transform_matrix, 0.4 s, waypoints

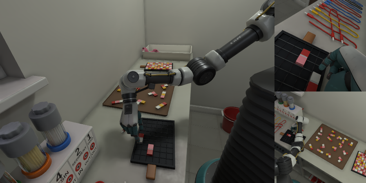R 573 -263 45, -19 16 -97, 62 79 1, 33, tips 15 13 124, 15 80 126, 6 43 74, -10 40 64, -22 39 58. Base. Camera 738 133 526, -33 -78 -53, -90 43 -7
matrix: -0.762 0.619 -0.189 0.573 0.597 0.785 0.165 -0.263 0.250 0.013 -0.968 0.045; gripper: 0.033; thumb: 0.015 0.013 0.124; index: 0.015 0.080 0.126; middle: 0.006 0.043 0.074; ring: -0.010 0.040 0.064; little: -0.022 0.039 0.058
base: 0.000 0.000 0.000

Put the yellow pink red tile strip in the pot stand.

matrix: -0.601 0.796 -0.076 0.554 0.785 0.605 0.130 -0.337 0.149 0.018 -0.989 0.062; gripper: 0.022; thumb: 0.015 0.022 0.124; index: 0.015 0.071 0.126; ring: -0.010 0.040 0.067; little: -0.021 0.039 0.059
